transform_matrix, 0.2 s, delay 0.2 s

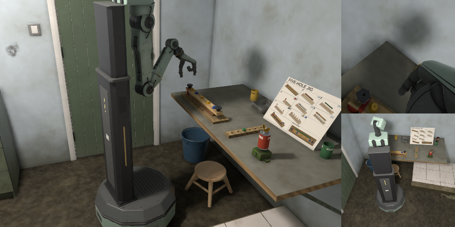R 457 51 198, 5 -2 -100, 98 -19 5, 53, tips 20 7 148, 20 105 150, 8 52 90, -13 49 79. Base. Camera -721 -1588 854, 48 76 -43, 85 -53 2
matrix: 0.189 0.981 0.045 0.457 0.982 -0.189 -0.016 0.051 -0.007 0.048 -0.999 0.198; gripper: 0.053; thumb: 0.020 0.007 0.148; index: 0.020 0.105 0.150; middle: 0.008 0.052 0.090; ring: -0.013 0.049 0.079
base: 0.000 0.000 0.000

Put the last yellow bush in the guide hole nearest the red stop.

done
